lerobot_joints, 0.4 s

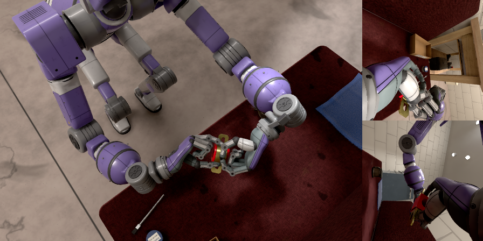R joints 68 13 -12 96 -71 56 54, 644 1 166, 73 67 -14, -48 65 59, 24, tips 16 21 124, 16 76 125, 6 45 63, -10 43 56. L joints 102 12 -22 63 90 -89 56, 662 -15 195, -55 -83 -5, -67 41 62, 0, tips 19 -36 106, 20 -53 108, 7 -45 62, -10 -44 55. Torso joints 53. Camera 859 -232 986, -39 24 -89, 61 79 -6
{"right_j1.pos": 68.0, "right_j2.pos": 13.5, "right_j3.pos": -11.6, "right_j4.pos": 96.5, "right_j5.pos": -70.9, "right_j6.pos": 55.7, "right_j7.pos": 54.1, "right_grip.pos": 25, "right_thumb_x.pos": 16.1, "right_thumb_y.pos": 21.3, "right_thumb_z.pos": 124.2, "right_index_x.pos": 16.2, "right_index_y.pos": 75.5, "right_index_z.pos": 125.2, "right_middle_x.pos": 6.1, "right_middle_y.pos": 44.6, "right_middle_z.pos": 62.8, "right_ring_x.pos": -9.8, "right_ring_y.pos": 43.3, "right_ring_z.pos": 55.9, "left_j1.pos": 101.9, "left_j2.pos": 12.4, "left_j3.pos": -21.6, "left_j4.pos": 63.0, "left_j5.pos": 89.8, "left_j6.pos": -89.3, "left_j7.pos": 55.7, "left_grip.pos": 0, "left_thumb_x.pos": 19.0, "left_thumb_y.pos": -35.8, "left_thumb_z.pos": 106.4, "left_index_x.pos": 19.7, "left_index_y.pos": -52.7, "left_index_z.pos": 108.0, "left_middle_x.pos": 6.7, "left_middle_y.pos": -45.0, "left_middle_z.pos": 62.3, "left_ring_x.pos": -10.0, "left_ring_y.pos": -43.5, "left_ring_z.pos": 55.3, "t1.pos": 53.2}

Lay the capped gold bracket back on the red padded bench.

{"right_j1.pos": 68.1, "right_j2.pos": 13.5, "right_j3.pos": -11.5, "right_j4.pos": 96.5, "right_j5.pos": -70.8, "right_j6.pos": 55.6, "right_j7.pos": 54.2, "right_grip.pos": 9, "right_thumb_x.pos": 13.3, "right_thumb_y.pos": 40.3, "right_thumb_z.pos": 119.3, "right_index_x.pos": 17.5, "right_index_y.pos": 58.5, "right_index_z.pos": 122.1, "right_middle_x.pos": 6.1, "right_middle_y.pos": 44.6, "right_middle_z.pos": 62.7, "right_ring_x.pos": -9.8, "right_ring_y.pos": 43.3, "right_ring_z.pos": 55.9, "left_j1.pos": 102.0, "left_j2.pos": 12.7, "left_j3.pos": -21.4, "left_j4.pos": 63.3, "left_j5.pos": 90.0, "left_j6.pos": -89.6, "left_j7.pos": 56.1, "left_grip.pos": 0, "left_thumb_x.pos": 18.8, "left_thumb_y.pos": -44.1, "left_thumb_z.pos": 102.8, "left_index_x.pos": 21.1, "left_index_y.pos": -42.6, "left_index_z.pos": 100.7, "left_middle_x.pos": 6.7, "left_middle_y.pos": -45.0, "left_middle_z.pos": 62.3, "left_ring_x.pos": -10.0, "left_ring_y.pos": -43.6, "left_ring_z.pos": 55.3, "t1.pos": 53.2}
